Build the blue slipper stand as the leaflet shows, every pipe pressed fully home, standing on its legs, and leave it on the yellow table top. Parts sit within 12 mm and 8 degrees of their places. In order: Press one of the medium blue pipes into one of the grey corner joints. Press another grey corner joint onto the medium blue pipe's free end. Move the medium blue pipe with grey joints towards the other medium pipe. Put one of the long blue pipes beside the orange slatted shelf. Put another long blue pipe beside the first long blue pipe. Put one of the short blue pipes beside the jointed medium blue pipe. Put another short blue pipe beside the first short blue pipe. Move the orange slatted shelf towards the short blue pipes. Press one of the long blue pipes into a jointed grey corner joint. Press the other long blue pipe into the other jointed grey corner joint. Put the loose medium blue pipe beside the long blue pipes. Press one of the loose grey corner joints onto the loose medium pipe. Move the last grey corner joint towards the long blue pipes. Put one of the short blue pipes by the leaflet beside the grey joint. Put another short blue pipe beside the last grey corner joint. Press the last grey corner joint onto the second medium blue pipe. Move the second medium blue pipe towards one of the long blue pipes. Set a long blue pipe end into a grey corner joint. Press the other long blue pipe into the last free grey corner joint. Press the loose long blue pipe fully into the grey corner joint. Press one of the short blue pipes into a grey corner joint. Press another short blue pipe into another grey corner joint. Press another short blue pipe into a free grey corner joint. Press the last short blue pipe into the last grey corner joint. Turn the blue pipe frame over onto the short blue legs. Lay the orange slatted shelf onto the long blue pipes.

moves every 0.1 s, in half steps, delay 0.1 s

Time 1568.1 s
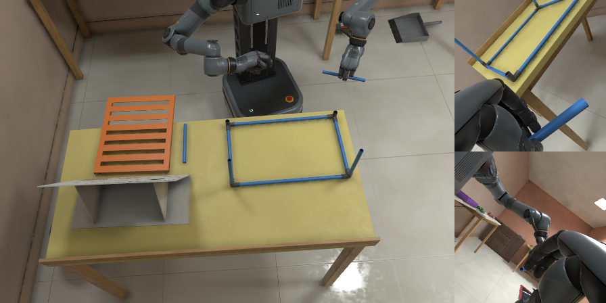C560 R522798522563577513575436515042t516517624i526576624m506576625r487540567e426805578 L603807514500600500537500593007t515471624i524447624m506448624r486457556e660759614

R500496500
hold
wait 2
R500494500 L500494500
R500482500e500482500 L500482500e500482500
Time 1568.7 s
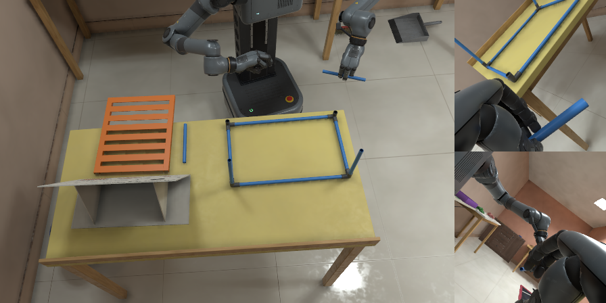C560 R522797522563577513575436515042t516517624i526576624m506576625r487540567e426804577 L603807514500600500537500593007t515471624i524447624m506448624r486457556e660759614

R500466500e499464501 L500466500e500466500
R500454503e500456500 L499452501e500456500
R500448503e500456497 L500448503e500454500
R500450500e500456497 L500450500e500454500
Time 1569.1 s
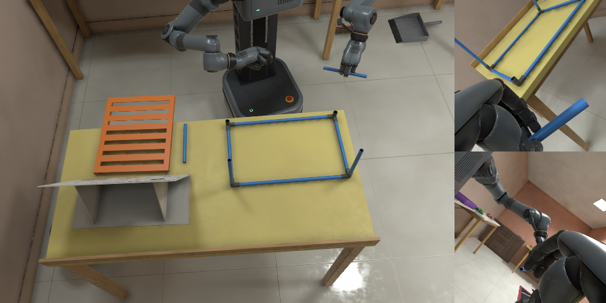C560 R522789522563577513575436515042t516517624i526576624m506576625r487540567e426796577 L603799514500600500537500593007t515471624i524447624m506448624r486457556e660750614

R500454500e500456497 L500454500e500456500
R500458500e500458500 L500458500e500458500
R500458500e500458500 L500458500e500458500
R500462500e501460501 L500464500e500460500
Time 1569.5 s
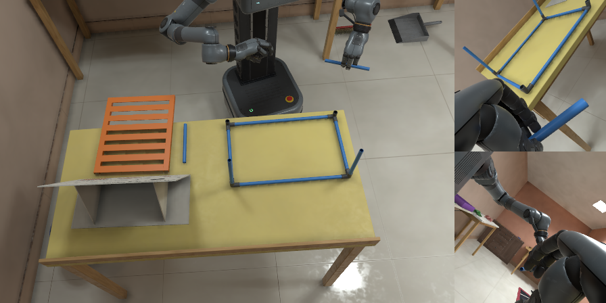C560 R522779522563577513575436515042t516517624i526576624m506576625r487540567e426787577 L603789514500600500537500593007t515471624i524447624m506448624r486457556e660741614

R500474500e502462504 L500474500e500466500
R500490500 L500488500
hold
L500500500
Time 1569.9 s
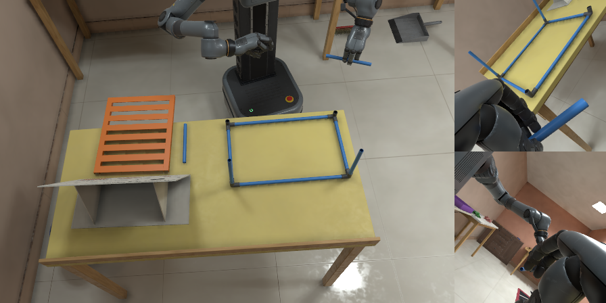C560 R522775522563577513575436515042t516517624i526576624m506576625r487540567e426782578 L603785514500600500537500593007t515471624i524447624m506448624r486457556e660737614

hold
hold
B501500500
B508500500
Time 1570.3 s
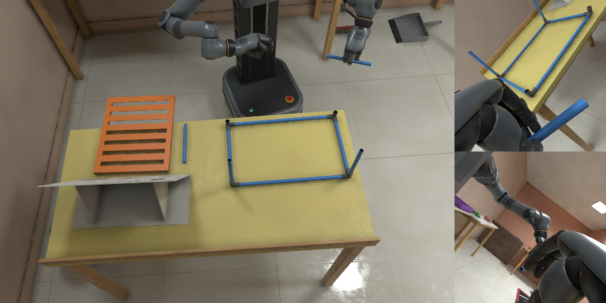C560 R522775522563577513575436515042t516517624i526576624m506576625r487540567e426782577 L603784514500600500537500593007t515471624i524447624m506448624r486457556e660737614

B519500500
B532500500
B543500500
B552500500
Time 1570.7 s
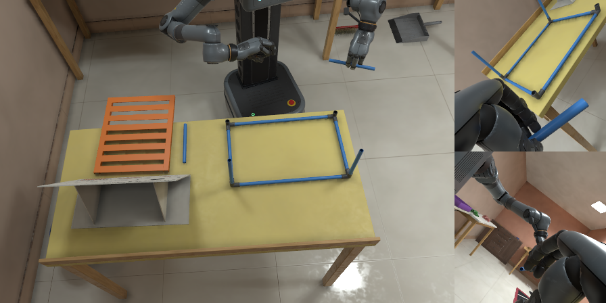C560 R526775511563577513575436515042t517517624i526576624m506576625r487540567e429782566 L607784503500600500537500593007t515471624i524447624m506448624r486457556e664737602

B559500500
Lt503485496 B563500499
B563500499
B561500500
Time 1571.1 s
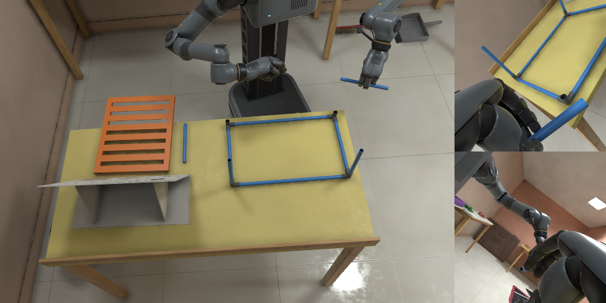C560 R533775485563577513575436515042t517517624i526576624m506576625r487540567e437782540 L614785477500600500537500593007t515471624i524447624m506448624r486457556e671737576

B557500500
B551500500
B540500500
B529500500
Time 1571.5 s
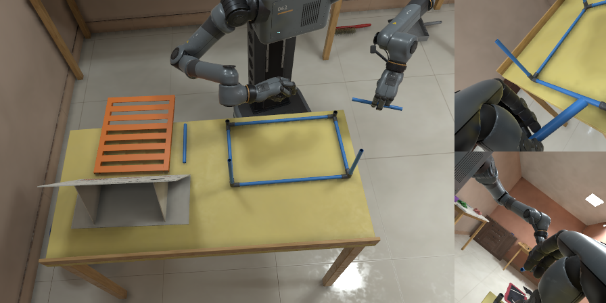C560 R540775463563577514575436515042t516517624i526576624m506576625r487540567e443782519 L621785455500600500537500593007t515471624i524447624m506448624r486457556e678737555

B517500500
hold
hold
hold
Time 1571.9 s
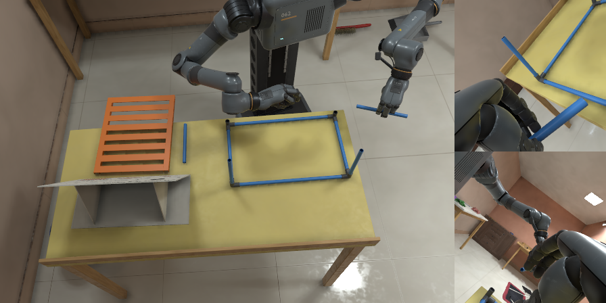C560 R541775460563577513575436515042t517517624i526576624m506576625r487540567e445782515 L622784452500600500537500593007t515471624i524447624m506448624r486457556e679737551

hold
hold
hold
hold
